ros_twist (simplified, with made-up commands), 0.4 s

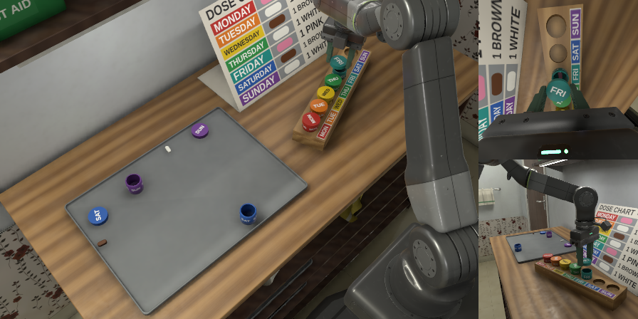R 596 -325 945, 0 0 -100, -94 -35 0, 46. Base. Camera 45 540 1856, 44 -39 -81, -68 -74 -2

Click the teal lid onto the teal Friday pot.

twist: {linear: {x: 0.000, y: -0.031, z: -0.041}, angular: {x: 0.01, y: 0.00, z: -0.03}}
gripper: {position: 0.036}
cmd_vel: {linear: {x: 0.000, y: 0.000}, angular: {z: 0.000}}
